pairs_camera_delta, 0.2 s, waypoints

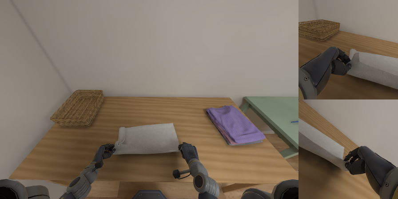R 203 319 621, 0 44 90, 0 -90 44, 0, tips 16 47 121, 26 56 125, 3 57 124, -12 51 122, -28 54 109. L -222 317 628, 55 20 81, 54 65 -53, 0, tips 15 -46 121, 20 -62 125, 4 -61 125, -12 -57 122, -27 -57 109. Base. Head 0 42. Camera 1543, 0 -74 -67

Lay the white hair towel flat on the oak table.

R: position x=+0 y=+7 z=+1 rotation rx=+0.3 ry=+0.0 rz=+0.0 thumb thumb_x=+4 thumb_y=+25 thumb_z=-14 index index_x=-6 index_y=-17 index_z=-7 middle middle_x=+1 middle_y=-8 middle_z=-4 ring ring_x=+0 ring_y=+0 ring_z=+0 little little_x=+1 little_y=+1 little_z=+0 | L: position x=+0 y=+7 z=-2 rotation rx=+1.7 ry=+3.1 rz=+7.9 thumb thumb_x=+4 thumb_y=-24 thumb_z=-14 index index_x=+0 index_y=+20 index_z=-8 middle middle_x=+1 middle_y=+9 middle_z=-4 ring ring_x=+0 ring_y=+1 ring_z=+0 little little_x=-1 little_y=-1 little_z=+0 | base forward=+0 left=+0 turn_left=+0.0 | head pan=+0.0 tilt=+0.1
